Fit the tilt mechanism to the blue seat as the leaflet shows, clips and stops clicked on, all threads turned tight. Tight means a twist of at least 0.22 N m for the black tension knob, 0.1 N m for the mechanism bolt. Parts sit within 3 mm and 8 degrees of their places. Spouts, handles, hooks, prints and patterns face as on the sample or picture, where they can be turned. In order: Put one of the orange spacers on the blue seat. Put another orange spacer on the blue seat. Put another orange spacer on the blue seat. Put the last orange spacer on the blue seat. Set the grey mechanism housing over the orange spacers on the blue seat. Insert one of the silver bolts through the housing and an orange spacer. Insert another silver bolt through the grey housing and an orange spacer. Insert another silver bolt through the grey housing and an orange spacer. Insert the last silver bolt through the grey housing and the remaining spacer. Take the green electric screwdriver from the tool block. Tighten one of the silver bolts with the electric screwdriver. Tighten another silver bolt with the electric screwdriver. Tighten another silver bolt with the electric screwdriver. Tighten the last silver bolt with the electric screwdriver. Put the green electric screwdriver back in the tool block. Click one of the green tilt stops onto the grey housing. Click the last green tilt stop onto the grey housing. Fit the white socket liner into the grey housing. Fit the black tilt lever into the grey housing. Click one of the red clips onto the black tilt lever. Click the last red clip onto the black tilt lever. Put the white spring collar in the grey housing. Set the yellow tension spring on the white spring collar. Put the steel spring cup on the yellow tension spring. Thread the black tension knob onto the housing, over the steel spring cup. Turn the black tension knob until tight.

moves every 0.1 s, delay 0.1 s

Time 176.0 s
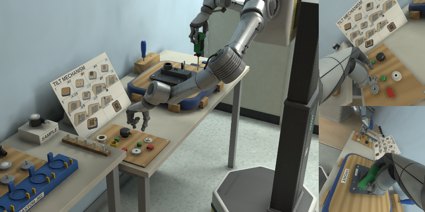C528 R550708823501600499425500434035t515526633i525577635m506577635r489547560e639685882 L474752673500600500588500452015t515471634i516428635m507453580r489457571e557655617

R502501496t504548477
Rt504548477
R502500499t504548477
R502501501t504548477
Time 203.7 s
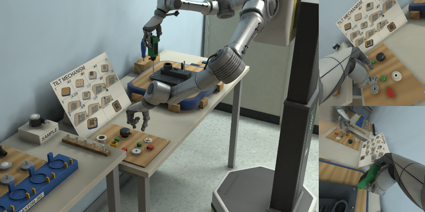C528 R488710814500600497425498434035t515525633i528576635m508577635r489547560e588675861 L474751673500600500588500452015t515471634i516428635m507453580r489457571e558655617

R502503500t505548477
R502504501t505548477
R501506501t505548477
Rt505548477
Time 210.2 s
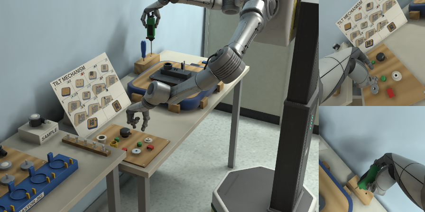C528 R484705878498600498402499522035t515525633i527576635m507577635r489547560e597672872 L474752673500600500588500452015t515471634i516428635m507453580r489457571e558655617

R499500536501518500500t505548477
R499505536501515500500t505548477
R500510532501511500500t505548477
R501512521501507501500t505548477
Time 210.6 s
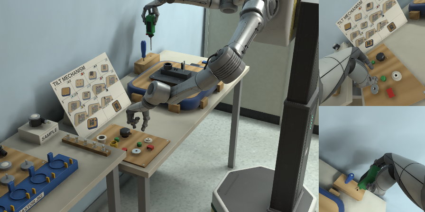C528 R483706893498600498411499546035t515525633i527576635m507577635r489547560e594670871 L474751673500600500588500452015t515471634i516428635m507453580r489457571e558655617

R501510509t505548477
R502506502t505548477
Rt505548477
Rt505548477
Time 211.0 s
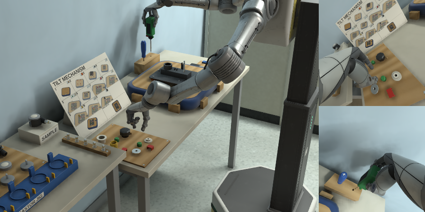C528 R483711899498600499414499552035t515525633i527576635m507577635r489547560e593671870 L474752673500600500588500452015t515471634i516428635m507453580r489457571e558655617

Rt505548477
Rt505548477
Rt505548477
Rt505548477
Rt505548477
Rt505548477
Rt505548477
R501500499t504548477
R500504498t504548477
R501506498t504548477
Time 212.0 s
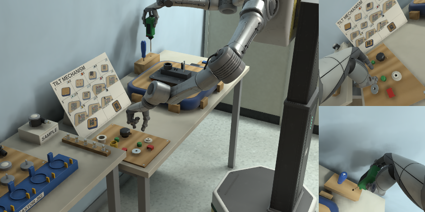C528 R483711899498600499414498552035t515525633i527576635m507577635r489547560e593671869 L474752673500600500588500452015t515471634i516428635m507453580r489457571e558655617

R502507499t504548477
R502507500t504548477
R502506500t504548477
R502504500t504548477
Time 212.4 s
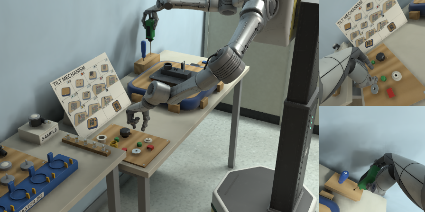C528 R483715898498600499414498552035t515525633i527576635m507577635r489547560e593672868 L474752673500600500588500452015t515471634i516428635m507453580r489457571e558655617

R502504500t504548477
R501504500t504548477
R501503500t504548477
R502501500t504548477m499476491
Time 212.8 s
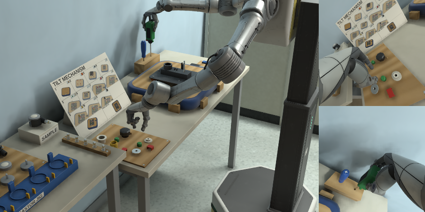C528 R483718898498600499414498552035t515525633i527576635m507577635r489547560e593673868 L474752673500600500588500452015t515471634i516428635m507453580r489457571e558655617

Rt504548477
Rt504548477
Rt504548477
Rt504548477
R501503500t504548477
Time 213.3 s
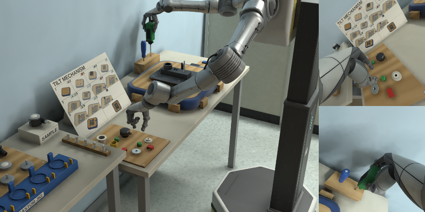C528 R483719898498600499414498552035t515525633i527576635m507577635r489547560e593673867 L474752673500600500588500452015t515471634i516428635m507453580r489457571e558655617

R501510500t504548477
R502518500t504548477e496501495
R502522500t504548477e496503493
R502521500t504548477e495504492
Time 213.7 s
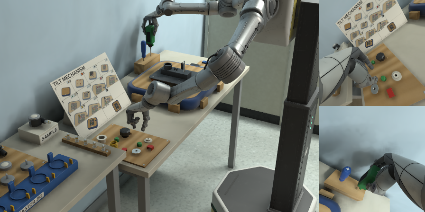C528 R483725898498600500414498552035t515525633i527576635m507577635r489547560e592674866 L474751673500600500588500452015t515471634i516428635m507453580r489457571e558655617

R502518499t504548477
R502512500t503548477
R502507500t503548477
R502503500t503548477
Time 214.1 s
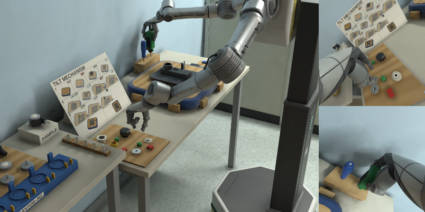C528 R483732898498600500414498552035t515525633i527576635m507577635r489547560e592676864 L474752673500600500588500452015t515471634i516428635m507453580r489457571e558655617

Rt503548477
Rt503548477
Rt503548477
R502500500t502541484i497479494m499480493
Rt500516496i499492498m500492498
Rt500499500i500501500m499500500
Rm500501500
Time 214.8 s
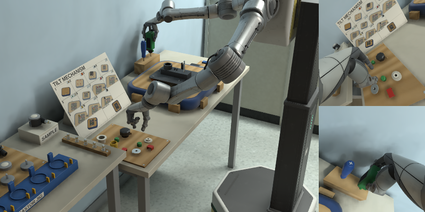C528 R483733898498600500414498552036t514525633i527577635m508577635r489547560e591676863 L475752673500600500588500452015t515471634i516428635m507453580r489457571e558655617

Ri500501500m500501500
Rt500501500i500501500m500501500
R502499500t500499500i500502500m500502500
Rt499494500i500506500m500506500r500499503
Rt499491500i499508500m500508500r500499505
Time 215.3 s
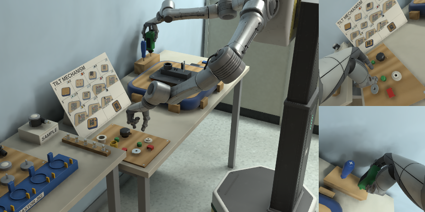C528 R483733898498600499414498552042t514522633i527580635m507581635r489547560e592677863 L474752673500600500588500452015t515471634i516428635m507453580r489457571e558655617

Rt499495500i499505500m500505500r500499506
Rt500499500i499501500m499501500r500499506
R502494500m499498500r500498505
R502488500i500499500r500498504
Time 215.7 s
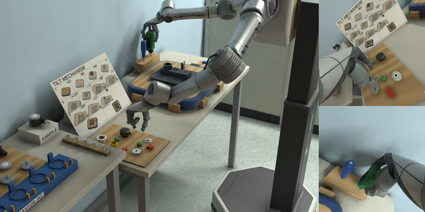C528 R483733898498600499414498552054t513516633i526586635m507586635r489545568e592677864 L474752673500600500588500452015t515471634i516428635m507453580r489457571e558655617

R502477500t500501501i500499500
R502468501
R503463500
R505463498
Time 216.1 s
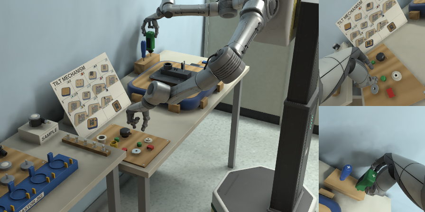C528 R483725898497600500414498552052t513517634i526585635m506585635r489543571e593675866 L474752673500600500588500452015t515471634i516428635m507453580r489457571e558655617

R512467494
R520474490
R520483491
R515490493e509501507
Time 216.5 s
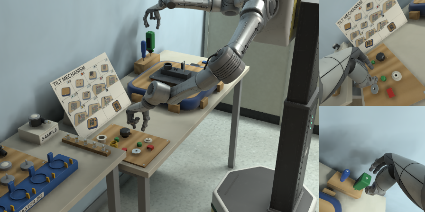C528 R487711896497600500414498552052t513517634i526585635m506585635r489543571e598674871 L474752673500600500588500452015t515471634i516428635m507453580r489457571e558655617

R508496496499500499500e503498504
hold
hold
hold
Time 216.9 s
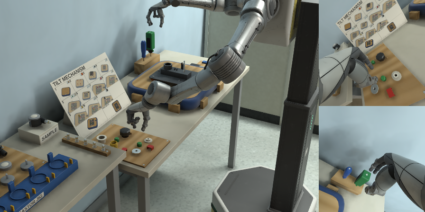C528 R491709894498600499414498552052t513517634i526585635m506585635r489543571e601674873 L475751673500600500588500452015t515471634i516428635m507453580r489457571e558655617

R507500498t500502500i500499500m500498500 L502502500
R513502495t501505500i500495500m500495500 L502506500
R523505491500498500500t501508500i500492500m500492500 L502512500
R533507486500496500500t502510500i500490500m500490500 L501515500
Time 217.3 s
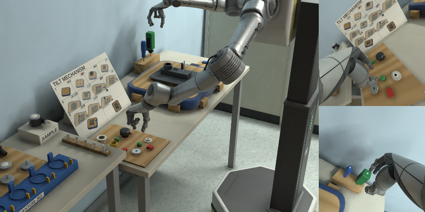C528 R493709893498600499414499552048t513519634i526583635m506583635r489543571e603676874 L475753673500600500588500452015t515471634i516428635m507453580r489457571e558656617

R542509481500492500500t501505500i500495500m500495500 L502513501
R548511478500489499500t501504500i500495500m500495500 L501510501
R551512477500487499500t500504499m500497499 L502508501
R551512476499487499500t501516496i499492498m500492497r500500498e549509510 L501507500
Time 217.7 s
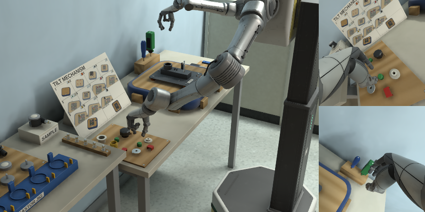C528 R512714884498600500409498540029t515528634i526573636m506573635r489543571e625685879 L475760673500600500588500452015t515471634i516428635m507453580r489457571e558662619

R550512476499487499500t500502500i500499500m500499500r500500501 L501504500
R551513476499486499500t499496501r500500501
R551513476499486499500t499493502
R551512476499486499500
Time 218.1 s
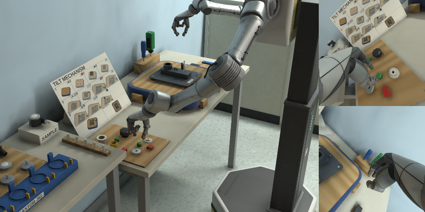C528 R530718875498600500403498524022t516533634i526570635m506570635r489543571e641687881 L475762673500600500588500452015t515471634i516428635m507453580r489457571e558663620

R551512477500487499500t500499500m500501500
R551512477500487499500
R551513476499486499500
R550513476499486499500
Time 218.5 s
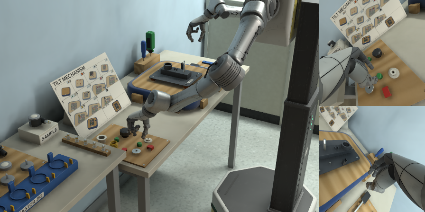C528 R551723865499600501400499505026t515530634i526571635m506572635r489543571e663687882 L475761673500600500588500452015t515471634i516428635m507453580r489457571e558663620

R550512476499487499500
R549512477500488499500
R545511479500491499500
R538509482499494499500
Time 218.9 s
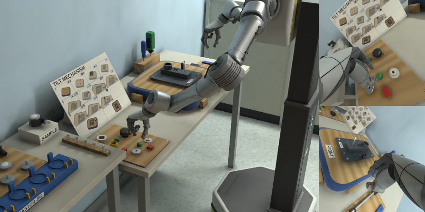C528 R572728855499600501401499486026t515529634i526571635m506572635r489543571e683681881 L475761673500600500588500452015t515471634i516428635m507453580r489457571e558663620

R527506488
R517504493
R508502497500499500500
R503501499
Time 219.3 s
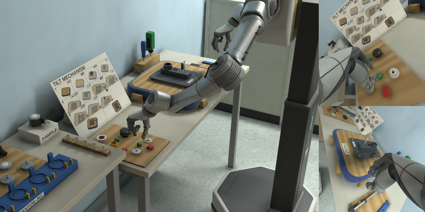C528 R584731850500600500402500481026t515529634i526571635m506572635r489543571e694678878 L475761673500600500588500452015t515471634i516428635m507453580r489457571e558664620

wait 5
R501500500
hold
hold
hold
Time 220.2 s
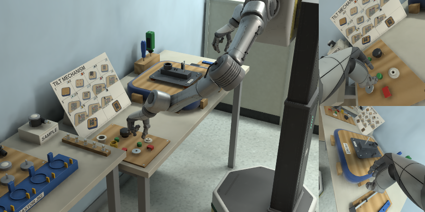C528 R585732849500600500402500480026t515529634i526571635m506572635r489543571e694678878 L475761673500600500588500452015t515471634i516428635m507453580r489457571e558664620

L501505500
L501511500
L500517501
L500521501
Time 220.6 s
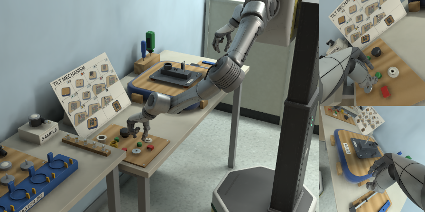C528 R585732849500600500402500480026t515529634i526571635m506572635r489543571e694678878 L474765673500600500588500452015t515471634i516428635m507453580r489457571e558666620

L501518500
L501511500
L501504500
R501500500
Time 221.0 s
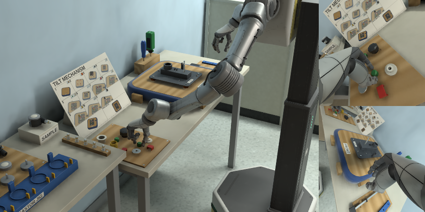C528 R585732849500600500402500480026t515529634i526571635m506572635r489543571e694678878 L474772673500600500588500452015t515471634i516428635m507453580r489457571e558671623

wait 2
Lt500499500i500501500
Lt500496500i500504500
hold
Lt500497500i500504500
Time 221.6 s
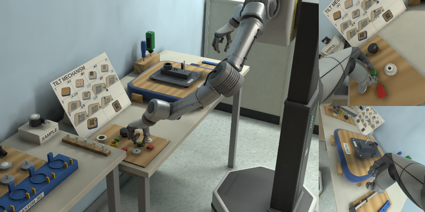C528 R585732849500600500402500480026t515529634i526571635m506572635r489543571e694678878 L474772673500600500588500452011t515469634i516430635m507453580r489457571e558672624

Lt500497500i500504500
Lt500501500i500501500
Lt500495499i501506498m500500499r500500499
Lt501488497i502512496m500500496r500500497
Lt501483495i502515495r500500497
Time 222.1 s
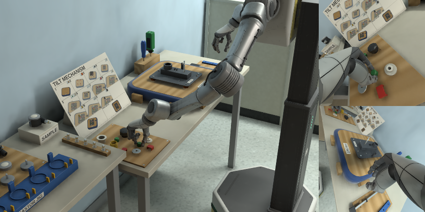C528 R585732849500600500402500480026t515529634i526571635m506572635r489543571e694678878 L474772673500600500588500452009t515468634i517433635m507453580r489457571e558672624

L501496500t501484495m500500497r500500497
L501492500t501483495i502515495m500500497r500500497
L502489502t501484495m500500497r500500497
L503487506t501484495m500500497r500500497
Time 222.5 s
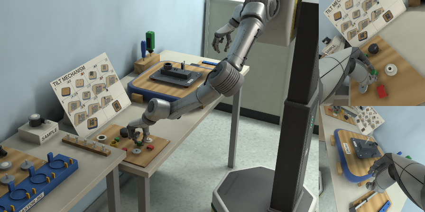C528 R585732849500600500402500480026t515529634i526571635m506572635r489543571e694678878 L474770673500600500588500452007t516466634i517434635m507453576r489457567e558671623

L507484515t501484495m500500497r500499497
L512483525t501484495m500500497r500499497
L517482537t501484495m500500497r500499497
L520480545t501484495m500500497r500499498
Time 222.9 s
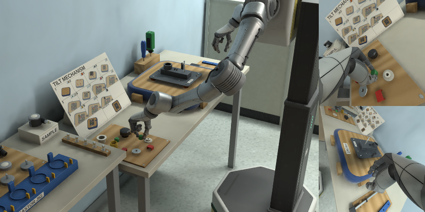C528 R585732849500600500402500480026t515529634i526571635m506572635r489543571e694678878 L477765679500600500588500452007t516466634i517434635m507452572r489456563e560670622

L522480548500501500500t501484495m500499497e500510506
L522481548t501484495r500498499e497511508
L521482548t501484495e495514511
L521482549501501500500t501484495
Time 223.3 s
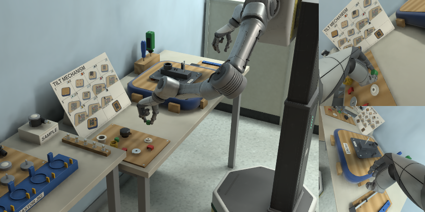C528 R585732849500600500402500480026t515529634i526571635m506572635r489543571e694678878 L485757699500600499587500452007t516466634i517434635m507452568r489454561e561674624

R501499500 L522482549t501484495
L522481548500501500500t501484495
L522481548t501484495
L521481548500502499500t501484495
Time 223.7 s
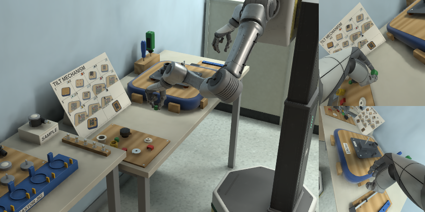C528 R585732850500600500402500480026t515529634i526571635m506572635r489543571e694678878 L495748722500600500587500451007t516466634i517434635m507451568r489453560e557686634

L521482548t501484495e484521530
L521482548t501484495e484521534
L522481548500501500500t501484495e485523538
L522481548t501484495e485522542
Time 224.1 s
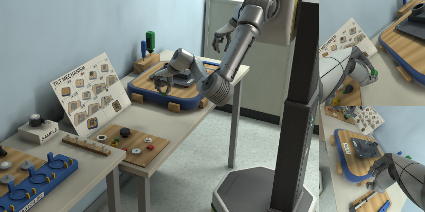C528 R585732850500600500402500480026t515529634i526571635m506572635r489543571e694678878 L504740743500600500586500449007t516466634i517434635m507451568r489453560e551695648

L521482548t501484495
L521481548501501500500t501484495
L521481548t501484495
L521481548500502499500t501484495e487514554
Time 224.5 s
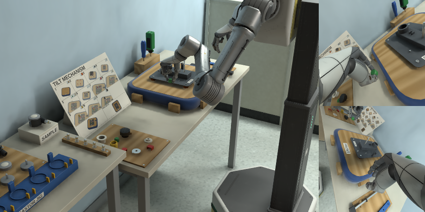C528 R585732850500600500402500480026t515529634i526571635m506572635r489543571e694678878 L511733762500600500586500448007t516466634i517434635m507451568r489453560e547702663

L522482548t501484495e487510556
L522482547t501484495e490508557
L522484548500501500500t501484495e494506558
L521486548t501484495e497503557
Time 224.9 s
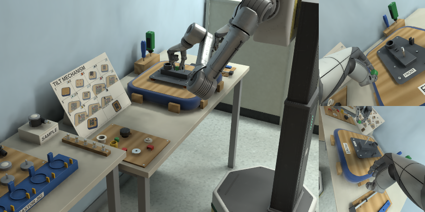C528 R585732850500600500402500480026t515529634i526571635m506572635r489543571e694678878 L520726783500600500585499447007t516466634i517434635m507451568r489453560e542707687

L522490549t501484495e500501555
L522495549501501500500t501484495
L522502548t501484495
L521511546500501500500t501484495
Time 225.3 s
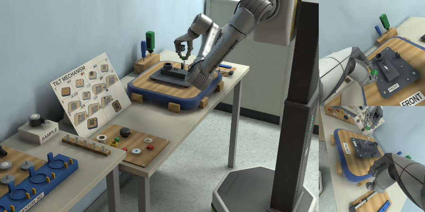C528 R585732850500600500402500480026t515529634i526571635m506572635r489543571e694678878 L529722804500600500584499446007t516466634i517434635m507451568r489453560e542708711

L518525540t501484495e511500530
L514536531501501500500t501484495e511502518
L509540518t501484495e511505506
L505539508t501484495e510507498
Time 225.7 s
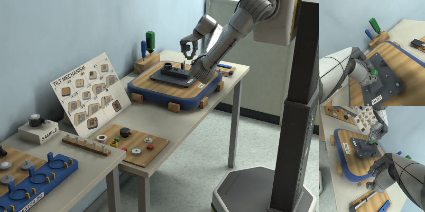C528 R585732850500600500402500480026t515529634i526571635m506572635r489543571e694678878 L537734824500600499583499445007t516466634i517434635m507451568r489453560e548709726

L502530502t501484495
L500521499t501484495
L500515498t501484495
L500511498t501484495
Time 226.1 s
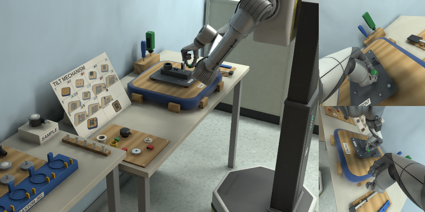C528 R585732850500600500402500480026t515529634i526571635m506572635r489543571e694678878 L538746825500600499583499445007t516466634i517434635m507451568r489453560e551711724

L500506498t501484495
Lt501484495
Lt501484495
Lt501484495
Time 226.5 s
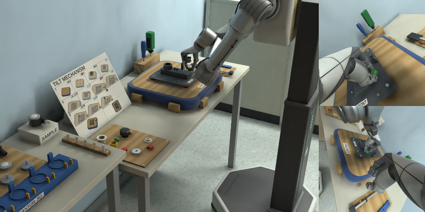C528 R585732850500600500402500480026t515529634i526571635m506572635r489543571e694678878 L538748825500600500583500445007t516466634i517434635m507451568r489453560e551711724

Lt501484495
Lt501484495
L500499498t501484495
L500499497t501484495
Lt501484495
Lt501484495
Lt501484495
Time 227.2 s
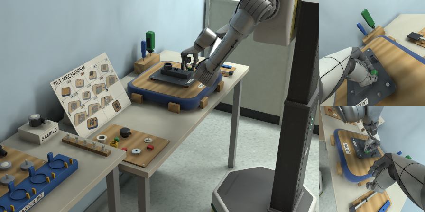C528 R585732850500600500402500480026t515529634i526571635m506572635r489543571e694678878 L538748825500600500583500445007t516466634i517434635m507451568r489453560e551711723

Lt501484495
Lt501484495
Lt501484495
Lt501484495
Lt501484495
Lt501484495
L500499499t501484495
L498499499t501484495
L497499499t501484495
Lt501484495
Lt501484495
Lt501484495
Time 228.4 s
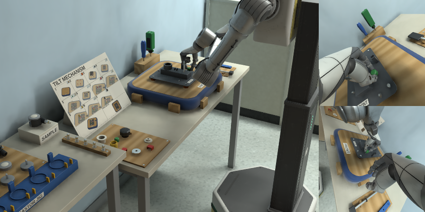C528 R585732850500600500402500480026t515529634i526571635m506572635r489543571e694678878 L537748825500600500583500445007t516466634i517434635m507451568r489453560e551711723

Lt501484495
Lt501484495
Lt501484495
Lt501484495
Lt501484495
Lt501484495
Lt501484495
L500500498t501484495
L500501498t501484495
L500501498t501484495
L501501498t501484495
L501502498t501484495
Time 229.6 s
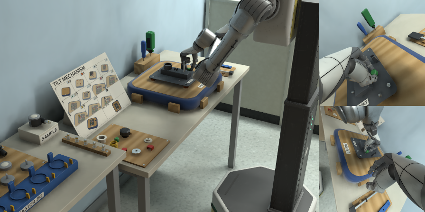C528 R585732850500600500402500480026t515529634i526571635m506572635r489543571e694678878 L537749825500600500583500445007t516466634i517434635m507451568r489453560e551711723

L501504499t501484495
L500504499t501484495
L500504499t501484495
L500504498t501484495
